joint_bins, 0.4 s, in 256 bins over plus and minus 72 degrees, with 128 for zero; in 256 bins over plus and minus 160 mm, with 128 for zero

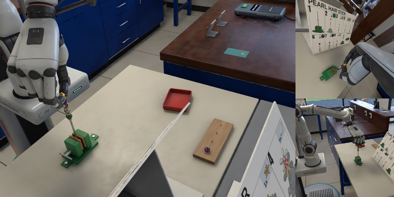R joints 10 -14 118 -51 65 44, 496 -160 185, -2 1 -100, 53 -85 -2, 0, tips 25 51 154, 26 80 156, 9 62 95, -14 58 85, -30 57 77. Torso joints 409. Camera 992 -450 579, -49 62 -61, 82 57 -8

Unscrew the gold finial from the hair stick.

144 123 132 173 103 62 0 128 128 128 128 128 128 128 129 126 127 129 125 128 129 126 128
